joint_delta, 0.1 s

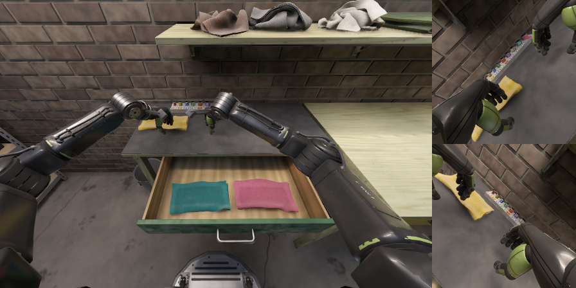R joints 73 12 -67 80 38 -73 47, 616 25 871, 12 5 -99, 96 26 13, 41, tips 15 19 124, 21 74 125, 4 75 125, -13 75 122, -28 77 109. L joints 71 47 -65 91 58 -60 26, 618 220 872, 14 -2 -99, -95 29 -14, 41, tips 15 -19 124, 21 -75 125, 4 -75 125, -13 -75 122, -28 -77 109. Torso joints 308. Base. Head 0 45. Camera 105 -2 1279, 70 0 -71, 0 -100 0

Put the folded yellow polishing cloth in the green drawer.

R501495498496499499500501t500500500m500500500r501500500l500500500 L498503502498505504496500t500500500i500500500r500500500 B502527500 E500500
